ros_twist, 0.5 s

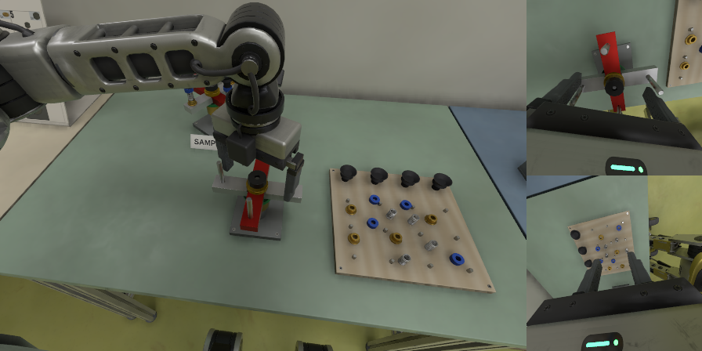R 330 -300 1052, 0 0 -100, -100 0 0, 47. L 363 49 928, 0 0 -100, -42 -91 0, 110. Base. Camera 115 9 1243, 62 7 -78, 12 -99 0

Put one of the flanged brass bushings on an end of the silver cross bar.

right_twist: {linear: {x: 0.000, y: 0.000, z: 0.000}, angular: {x: 0.00, y: 0.00, z: 0.00}}
right_gripper: {position: 0.047}
left_twist: {linear: {x: 0.000, y: 0.000, z: 0.000}, angular: {x: 0.00, y: 0.00, z: 0.30}}
left_gripper: {position: 0.110}
cmd_vel: {linear: {x: 0.000, y: 0.000}, angular: {z: 0.000}}
